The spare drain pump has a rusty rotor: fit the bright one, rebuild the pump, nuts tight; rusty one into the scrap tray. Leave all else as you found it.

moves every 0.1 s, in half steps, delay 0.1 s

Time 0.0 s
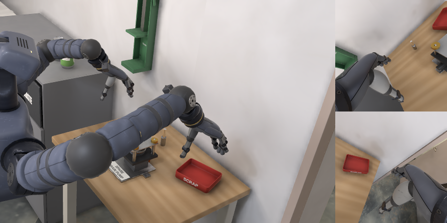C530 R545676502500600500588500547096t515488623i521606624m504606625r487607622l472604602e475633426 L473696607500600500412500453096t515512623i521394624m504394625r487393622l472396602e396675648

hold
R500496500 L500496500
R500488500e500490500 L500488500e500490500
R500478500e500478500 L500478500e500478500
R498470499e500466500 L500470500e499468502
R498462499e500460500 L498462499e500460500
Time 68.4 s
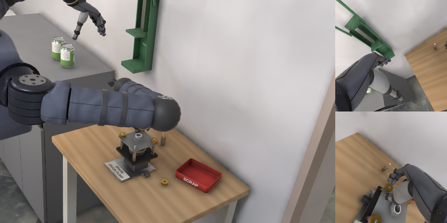C530 R500709576500600501583500556028t515525624i523568625m507568625r490540566l479539559e513640488 L443641619500600500424500435096t515512623i521394624m504394625r487393622l472396602e359621642

R498502499497604501500e471530587
R498502499498606499500e467522587
R498502499497606501500e465498585
R497502501497604501500e464464587
R499500502497604501500e464466573
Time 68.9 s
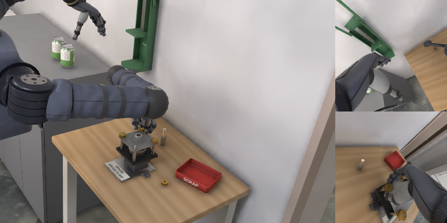C530 R500709576500600501592501462028t515525624i523568625m507568625r490540566l479539559e506645510 L443641619500600500424500435096t515512623i521394624m504394625r487393622l472396602e359621642

R500498500499604502500e466472559
R498500499500578500500e476476539
R500498500500534500500
hold
R501500498500500500500
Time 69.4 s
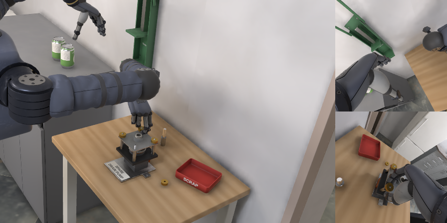C530 R500709576500600500551500414028t515525624i523568625m507568625r490540566l479539559e498638524 L443641619500600500424500435096t515512623i521394624m504394625r487393622l472396602e359621642

hold
Rm500499500
R500500500500498500500t500505500i500496500m500495500
R500498500500496500500
R500498500500492500500i500496500m500495500
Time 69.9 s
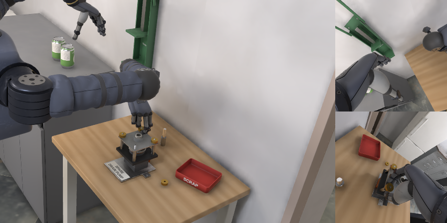C530 R500709576500600500551500414024t515527624i523566625m507566625r490540566l479539559e499638524 L443641619500600500424500435096t515512623i521394624m504394625r487393622l472396602e359621642

R500500500500486500500t500501500i500501500m500499500
R500500500500462500500t500507498i500498499m499497498r500500499l500500499
R500498500500426500500t501514496i499494498m499494497r500500497l500500497e520470470
R500498500500402500500t501515495m500493497
R501498498500396500500t501515495r500500497e529458452
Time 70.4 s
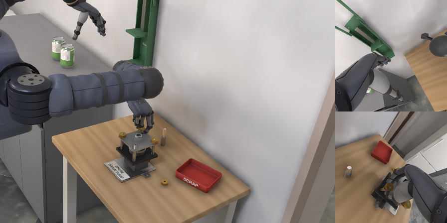C530 R500709576500600500587500451018t516531624i523563625m506564625r490540563l479539557e502633518 L443641619500600500424500435096t515512623i521394624m504394625r487393622l472396602e359621642

R501498498500396500500t501516495i499494498m500492497r500500497l501501498
R503498499500396500500t501518494i499493498m500491497l501501498
R503498499502396501500t500519494r500500497l501501498e529472426
R503498499502396501500i499492498m500491497r500500497l500500498
R502498501502396501500l500500498e521478420
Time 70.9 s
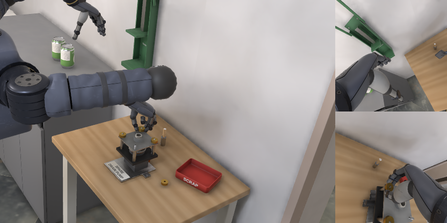C530 R500709576500600499589501546017t516531624i523563624m506563625r490540559l479540554e511625500 L443641619500600500424500435096t515512623i521394624m504394625r487393622l472396602e359620642

R502498501502398501500
R502498501502400501500m500491496r500501498l500501498e508472440
R500500500502402501500
R500500500502418501500e491448496
R502498501502450501500t499519493r499501499l500501499
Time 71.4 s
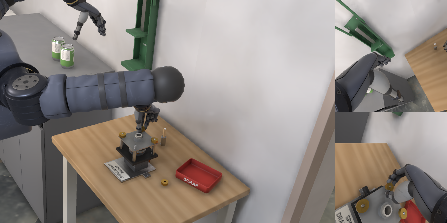C530 R500709576500600499518501598017t516531624i524563625m506563625r490541557l479541551e512615488 L443641618500600500424500435096t515512623i521394624m504394625r487393622l472396602e359621642

R499498502500472500500
R499498502500480500500t498513496i499495498m500493497r499502499
R500500500500480500500t499512496e483466532
R502498501500480500500i499495499e486474524
R503498502501482498500e499498502
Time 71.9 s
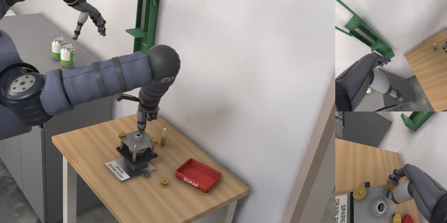C530 R500709576500600499496501600018t515531624i524563625m506563625r490543556l478542551e508606495 L443641619500600500424500435096t515512623i521394624m504394625r487393622l472396602e359621642

R501498503501482498500t500514496e512526482
R502498501500480500500t500517495i499494498m500493497e521546466
R502498501500478500500t500519494i499493498m500492497
R502498501500476500500t500520493
R502500501500462500500
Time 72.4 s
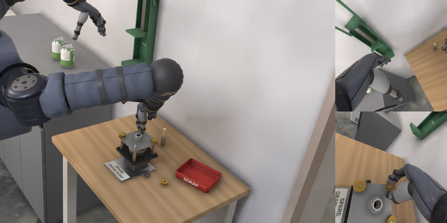C530 R500709576500600500476500597017t515530624i524562625m506563625r490543556l478542551e512617487 L443641618500600500424500435096t515512623i521394624m504394625r487393622l472396602e359621642

R502500501500444500500
R502498501500434500500e506574499
R502500501499420502500
R502500501499404502500e490548556
R502500501500396500500
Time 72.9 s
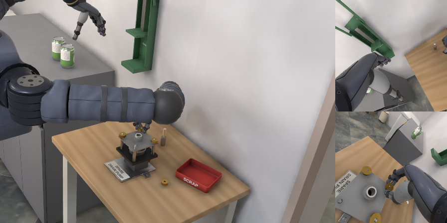C530 R500709576500600500420500560017t516531624i524563625m506563625r490543556l478542551e513636490 L443641618500600500424500435096t515512623i521394624m504394625r487393622l472396602e359621642

R501500503500394500500i498491497m499491496e473522596
R500500500500394500500
R500500500498394499500
R500500500497394498500e452504598
R500500500497394498500
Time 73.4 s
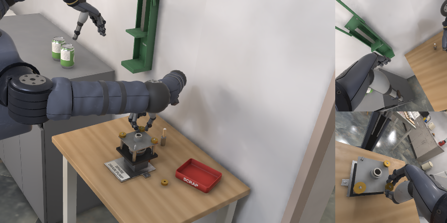C530 R500709576500600501403500476017t516531624i524563625m505563625r490543556l478542551e506640510 L443641618500600500424500435096t515512623i521394624m504394625r487393622l472396602e359621642

R500500500498394499500
R500500500498396499500t499518494e460486558
R500500500497408498500
R498500499497424498500
R498500499498432499500
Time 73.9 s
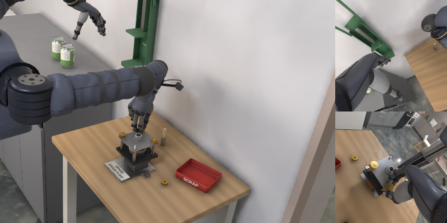C530 R500709576500600501460500408017t516531624i524563625m505563625r490543556l478542551e495638528 L443641619500600500424500435096t515512623i521394624m504394625r487393622l472396602e359621642

R499500497498450499500e502512497
hold
hold
R501500498499498497500
Rt498512496i499494498m501494498
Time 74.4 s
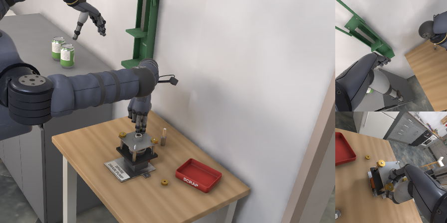C530 R500709576500600500487500401017t515531624i524562625m505563625r490543556l478542551e495639528 L443641619500600500424500435096t515512623i521394624m504394625r487393622l472396602e359621642

R501500498500500500500t498511497i499495498
R500500500500508500500t499506498i499497499m500497499
R500498500500518500500t501500500i500501500m499500500
R500498500500544500500t501499500i500502500m499501500
R498500499500578500500t501498500i500503500m500502500
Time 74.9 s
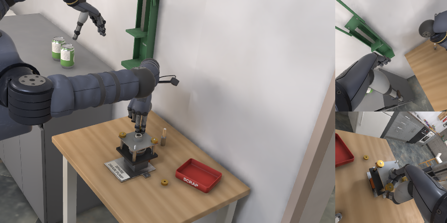C530 R500709576500600500471500404020t514529624i524564625m505565625r490543556l478542551e495640528 L443641619500600500424500435096t515512623i521394624m504394625r487393622l472396602e359621642

R498500499500598500500t501498500i500502500m500502499e517516475
R501500498500604500500
R504500498500604500500t501499500i500501500m500501500
R501500498502604501500r500500501l500500501e546508423
R501498498502604501500r500499501l500499501
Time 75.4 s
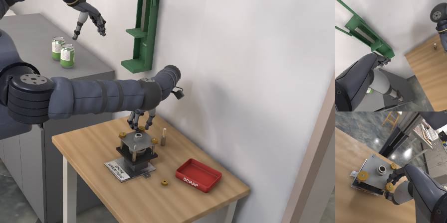C530 R500709576500600499409500459025t515527624i524566625m505567625r490543556l478542551e501644519 L443641619500600500424500435096t515512623i521394624m504394625r487393622l472396602e359621642

R501498498502604501500t500499500i500501500m500501500r500499502l500499501e545500400
R498498499503604499500m501501500r500498506l500498503
R498498499501606498500r500500505l501498506e532490398
R499500497502604501500i500501500r500500504
R499500497503600499500t500499500r500500502l501499504e517468419
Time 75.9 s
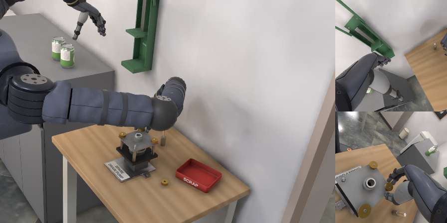C530 R500709576501600499416501554026t515526624i524567625m506568625r490541562l478540556e512643493 L443641619500600500424500435096t515512623i521394624m504394625r487393622l472396602e359621642

R498498499503588499500r500500502e511448442
R497498501502570501500r500500502l500500502
R497500501500558500500m500501501r500500502
R497500501500554500500e499446497
R500498500502552501500r500499501e498458499
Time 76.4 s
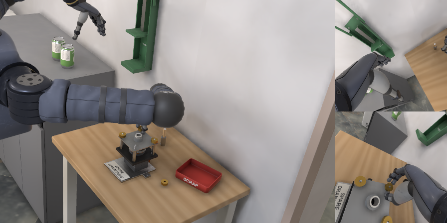C530 R500709576501600500477500597028t515526624i524568625m506568626r490541565l478539559e514629481 L443641619500600500424500435096t515512623i521394624m504394625r487393622l472396602e359621642

R498500499499550502500r500499501e500494493
R498500499499550502500l501500500e502528489
R500500500500552500500
R501502498500562500500
R500500500500576500500
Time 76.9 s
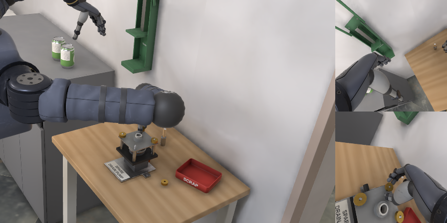C530 R500709576500600499521501598028t515525624i524568625m506569626r490540566l479539559e514631479 L443641618500600500424500435096t515512623i521394624m504394625r487393622l472396602e359620642

R501498503501590498500
R501498503501598498500e492524565
R501500503500602500500
R501498503498604499500
R499500502498606499500e474524591
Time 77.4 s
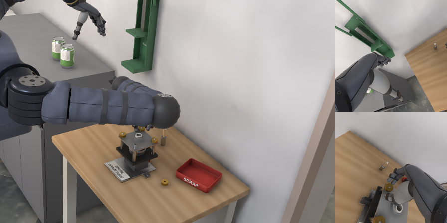C530 R500709576499600501589500546028t515525624i524568625m506569626r490540566l479539559e513640490 L443641619500600500424500435096t515512623i521394624m504394625r487393622l472396602e359621642

R498502499497606501500
R498502499497604501500e465508585
R498502499497604501500e464472587
R500498500497604501500e465464575
R500498500500604500500e465482565
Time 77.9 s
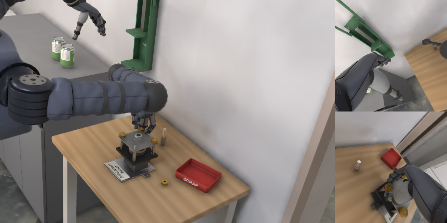C530 R500709576500600500582500443028t515525624i524568625m506569626r490540566l479539559e503640517 L443641619500600500424500435096t515512623i521394624m504394625r487393622l472396602e359621642

R500500500500592500500e471484546
R500500500500552500500
R500498500500516500500
hold
hold
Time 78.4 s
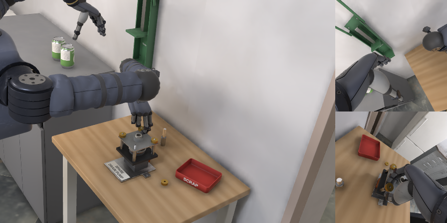C530 R500709576500600500550500414028t515525624i524568625m506569626r490540566l479539559e499639524 L443641619500600500424500435096t515512623i521394624m504394625r487393622l472396602e359621642

R500500500500496500500t500504501i500497501m500494500
R500500500500494500500
R500500500500490500500t500504500i500496500m500494499
R500498500500480500500t500501499i499499499m500498499
R500498500500448500500t501507498i499497499m500496498r500500499l500500499e512476486
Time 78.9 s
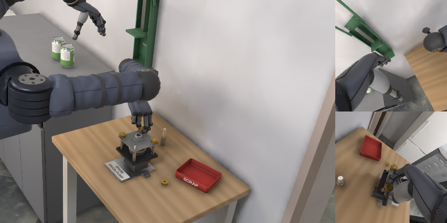C530 R500709576500600500558500419021t515528624i524565625m506564626r490540566l479539559e499638523 L443641619500600500424500435096t515512623i521394624m504394625r487393622l472396602e359621642

R500500500500414500500t501510498i499496499m500495498r500500497l500500497
R500498500500398500500t500510498m500494498
R501498498500396500500t499511497i500496499m500493498r500500497e531464444
R501500498500396500500t499513496i499495499m499492497r500500497l501501498e530460438
R501500498500396500500t499515495i499494498m499492496l501501498
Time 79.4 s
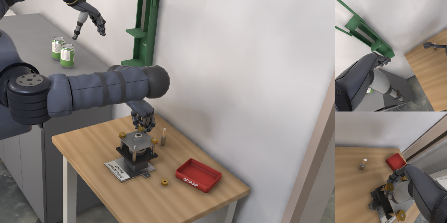C530 R500709576500600500599500486018t517530624i524563625m507563625r490540562l479539556e505631514 L443641619500600500424500435096t515512623i521394624m504394625r487393622l472396602e359621642

R501500498500396500500t499518494i499494498m499491496r500500497l501501498e528472424
R501498498502396501500t499519494i499493498m500490496r500501497l500500498
R501498498502396501500t499519493i499493498l500500498e520478419
R503500499500398500500r500501497l500500498
R503500499500402500500l500501498e506472446
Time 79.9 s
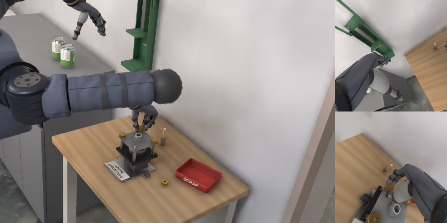C530 R500709576500600499565500576017t517531624i523562625m506563625r490541558l479540553e512623494 L443641619500600500424500435096t515512623i521394624m504394625r487393622l472396602e359621642

R501500498501408503500
R502498501502432501500t498518494r500501499e489452505
R503498502502460501500
R502498501502476501500t497515495i499493498m500491496r500502499l500501499
R502500501500480500500t497513496i499495498m500492497
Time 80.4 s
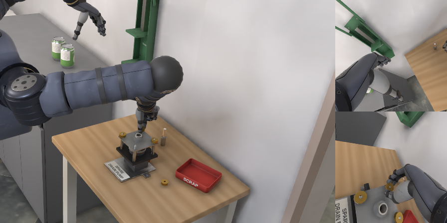C530 R500709576500600500507500600017t516531624i523562625m506563625r490542556l478541551e511612489 L443641619500600500424500435096t515512623i521394624m504394625r487393622l472396602e359621642

R502500501499480502500t498514495e481460535
R504498501500482500500t498512497i500496499
R503498502501482498500t499513496e502506497
R503500502501480498500t499515495i499495498e514530480
R503500502500480500500t499518494i499494498m500491496
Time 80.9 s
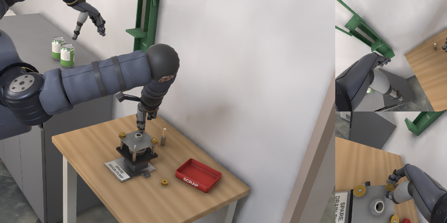C530 R500709576500600500487500599017t515530624i524561625m506563625r490543556l478542551e509609492 L443641619500600500424500435096t515512623i521394624m504394625r487393622l472396602e359621642

R503498502500480500500t499520493i499494498
R503500502500472500500
R503500502500454500500
R504498501500438500500e510580485
R504500501500428500500
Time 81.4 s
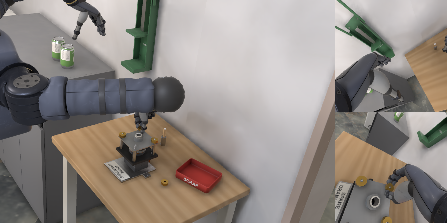C530 R500709576500600500459501591017t516531624i524562624m507563625r490543556l478542551e514624484 L443641618500600500424500435096t515512623i521394624m504394625r487393622l472396602e359621642

R503500502500414500500
R503500502500402500500e488548563
R502500504500396500500t498518494i499493498m499490496
R501500503500394500500e471518602
R501500503499394502500
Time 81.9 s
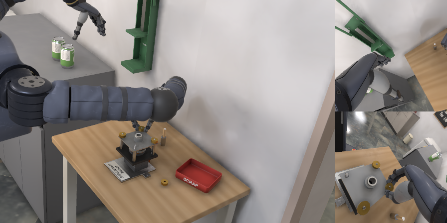C530 R500709576500600501404500527017t516531624i524562625m507564625r490543556l478542551e512638496 L443641618500600500424500435096t515512623i521394624m504394625r487393622l472396602e359621642

R501500503498394499500
R499500502498394499500e451504595
R499500502498394499500
R499500502497394498500
R497500501497396498500e463488550
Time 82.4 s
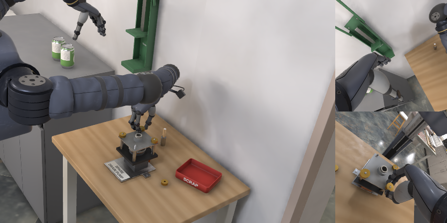C530 R500709576499600501425500434017t516531624i524562625m506564625r490543556l478542551e500640521 L443641619500600500424500435096t515512623i521394624m504394625r487393622l472396602e359621642

R497500501498406499500
R497500501498416499500
R497500501498440499500e496500502
R498500499498472499500
hold
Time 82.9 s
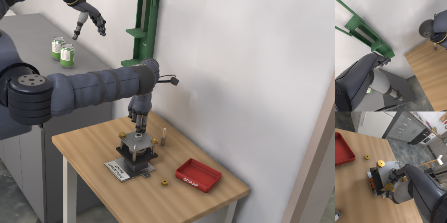C530 R500709576499600501487500401017t516531624i524562625m506564625r490543556l478542551e495637528 L443641619500600500424500435096t515512623i521394624m504394625r487393622l472396602e359621642

hold
R498500499499502497500t498516494
R498500499498510499500t499508498i499497499m500495498
R498498499500526500500t500499500i500501500m500500501
R498500499500558500500t500499500i500502500m500502500
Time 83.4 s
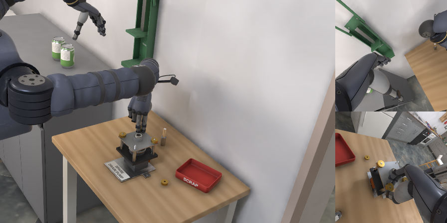C530 R500708576500600500479500402019t515530624i524562625m507565626r490543556l478542551e495638528 L443641619500600500424500435096t515512623i521394624m504394625r487393622l472396602e359621642

R498500499500590500500t500498500i500503500m500503500
R500500500500602500500t500498500i500503500
R501500498500604500500e534510451
R502500497500604500500
R502498497500604500500
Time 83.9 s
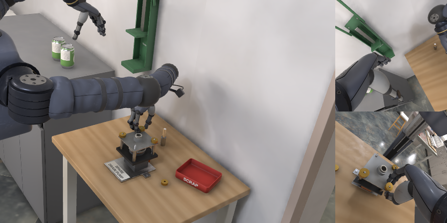C530 R500709576500600500414500449025t515527624i524566625m507567626r490543556l478542551e500643521 L443641619500600500424500435096t515512623i521394624m504394625r487393622l472396602e359621642

R501500498502604501500t500499500m500501500r500499504l500498503e546502408
R501500498502604501500t500498500i500501500l500499503
R499498497500604500500r500498507l501498506e535492396
R498500499500604500500l501499503
R498500499503600499500r499500503l500500502e520474407
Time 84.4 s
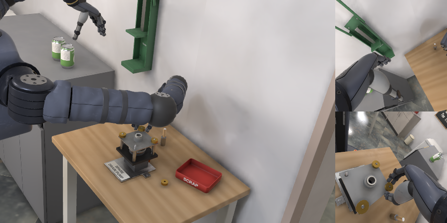C530 R500708576500600499410501544027t515526624i524567625m507568626r490541562l478540555e511643497 L443641619500600500424500435096t515512623i521394624m504394625r487393622l472396602e359621642

R498498499503594499500i500501501r500500502l500500502
R498498499501580498500r500500502e508448457
R498498499501562498500
R498500499502552501500r500500502l500500501e500446490
R500500500502550501500r500499501l500500501
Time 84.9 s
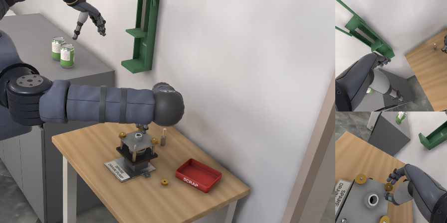C530 R500708576500600500469500595028t515526624i524568626m507568626r490541565l478540558e514629481 L443641619500600500424500435096t515512623i521394624m504394625r487393622l472396602e359621642

R498500499500550500500e496456509
R496500499499548502500e499488502
R498500499499546502500l501499501e504526488
R502500501500546500500e505546482
R503500499500552500500e505552489
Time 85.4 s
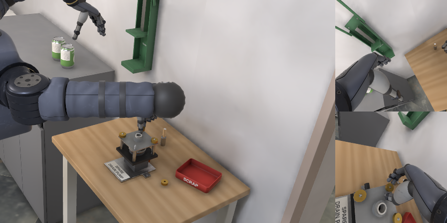C530 R500708576500600499513501599028t515526624i524568626m507568626r490540566l479539559e514629480 L443641619500600500424500435096t515512623i521394624m504394625r487393622l472396602e359620642

R503500499500570500500
R502500501501586498500
R499498504501596498500e494526554
R498500503500602500500
R499500502498604499500e483524585
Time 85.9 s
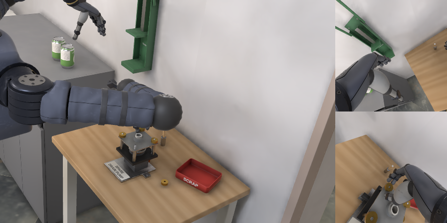C530 R500708576499600501574500567028t515526624i524568626m507568626r490540566l479539560e514637485 L443641618500600500424500435096t515512623i521394624m504394625r487393622l472396602e359621642

R500502500498604499500
R500500500497604501500e470524589
R498500499497604501500e466520584
R497500501497604501500e465496583
R497502501497604501500e463466582
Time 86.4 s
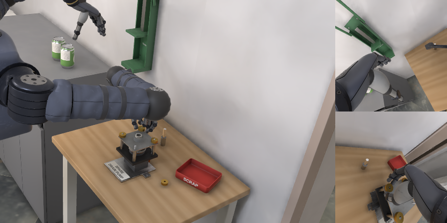C530 R500708576500600501597500475028t515525624i524568626m507568626r490540566l479539560e507644507 L443641619500600500424500435096t515512623i521394624m504394625r487393622l472396602e359621642

R500500500498606499500e464468570
R500498500500600500500e466474559
R500498500500564500500
R500496500500524500500
hold
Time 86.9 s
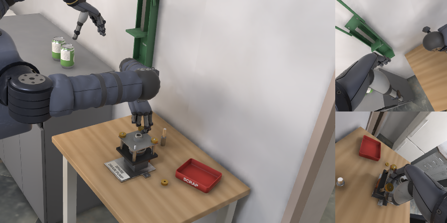C530 R500708576500600500551500414028t515525624i524568626m507568626r490540566l479539560e499638523 L443641619500600500424500435096t515512623i521394624m504394625r487393622l472396602e359620642

hold
R500500500500496500500t500502501i499495500m500496500
R500500500500494500500t500504501i499493500m500494500
R500500500500490500500t500504500m500494499e502488497
R500500500500480500500i500498499m500499499
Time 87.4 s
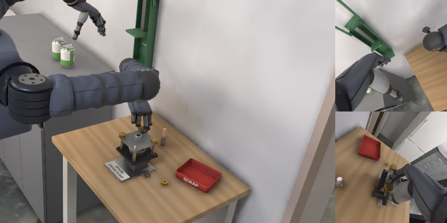C530 R500708576500600500553500415022t515528625i523564626m507564626r490540566l479539560e499638523 L443641619500600500424500435096t515512623i521394624m504394625r487393622l472396602e359621642

R500500500500448500500t501507498i500496498m499497498l500500499
R500500500500414500500t501514495i499492497m499493497r500500497l500500498
R500498500500398500500t501521493i499489497m499490496l501500497e528462456
R500498500500396500500r500500497
R499498497502396501500r500500497l501501497e529464440
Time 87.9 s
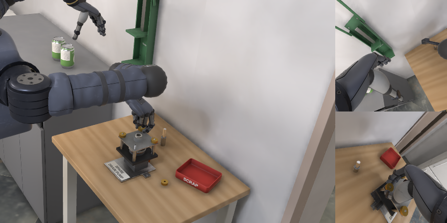C530 R500709576500600500597500476017t516530624i524561625m506563625r490540563l479539557e505630514 L443641619500600500424500435096t515512623i521394624m504394625r487393622l472396602e359620642

R499498497502396501500i498491497r500500497
R501498498500396500500r500500497l500500498e528470420
R501498498500396500500r500500497l500500498
R501498498500396500500e521478417
R501498498502398501500t500520494r500501498l500501498
